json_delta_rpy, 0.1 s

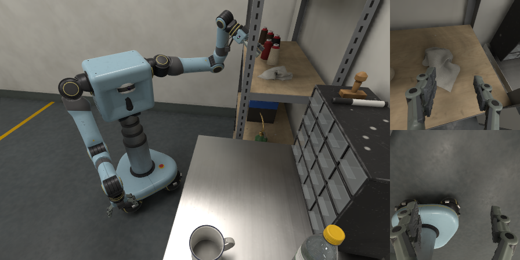R 488 -241 568, -15 0 -99, 0 -100 0, 104. L 479 584 1156, 72 39 -58, 50 -86 4, 62. Camera 1153 -232 1482, -66 42 -62, 56 83 -3

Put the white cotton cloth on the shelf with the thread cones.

{"left": {"position": {"x": -8.3, "y": -18.4, "z": 1.8}, "rotation": {"roll": 0.2, "pitch": -0.7, "yaw": -0.6}}}
